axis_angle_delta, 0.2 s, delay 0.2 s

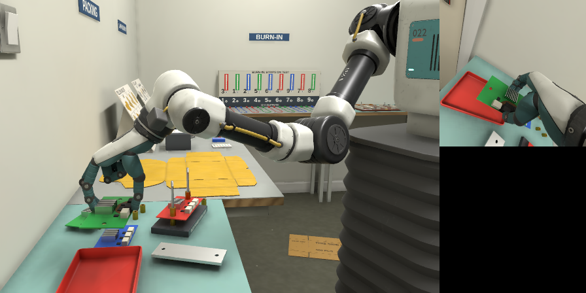R 648 -157 941, 5 -3 -100, 90 -43 6, 55, tips 14 12 124, 23 81 125, 6 82 125, -10 43 56, -22 41 51. Base. Camera 757 500 1190, -42 -88 -22, -90 43 0

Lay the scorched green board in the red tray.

position: 3.3 2.9 -7.4; rotation: 0.06 -0.09 0.99 4.9; gripper: 4.0; thumb: 0.2 1.8 -0.2; index: -0.1 -0.9 -0.1; middle: 0.0 -0.8 -0.2; ring: 0.0 0.0 0.0; little: 0.0 0.0 0.0
base: 0.0 0.0 0.0
